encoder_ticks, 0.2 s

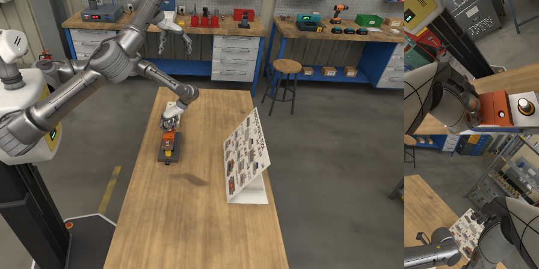R joints 121 22 -68 50 -100 92 -127, 659 129 573, 0 0 -100, 100 0 0, 104, tips 9 -10 133, 25 112 135, 7 113 135, -11 113 131. L joints 82 36 -80 71 123 -99 -120, 626 144 143, -1 -1 -100, 99 17 -1, 25, tips 15 -31 134, 25 -72 136, 7 -72 135, -11 -47 60. Torso joints 832. Base. Camera 495 -1002 1031, 20 75 -63, 97 -24 3
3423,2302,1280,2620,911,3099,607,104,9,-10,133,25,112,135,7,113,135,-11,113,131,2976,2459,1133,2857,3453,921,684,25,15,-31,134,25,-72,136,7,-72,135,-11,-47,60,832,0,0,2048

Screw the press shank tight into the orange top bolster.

3423,2302,1280,2620,911,3099,607,104,9,-10,133,25,112,135,7,113,135,-11,113,131,2977,2460,1132,2860,3450,921,687,10,15,-40,132,25,-66,134,7,-67,133,-11,-46,60,832,0,0,2048
